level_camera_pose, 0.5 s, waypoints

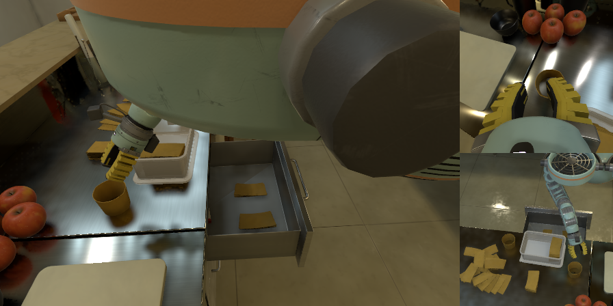R -279 376 421, -60 71 -36, -52 0 86, 33. Camera 725, -3 63 77, 100 5 0
R430594355440571464448500586033

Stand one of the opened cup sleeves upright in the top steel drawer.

R430602355440571464448500586031
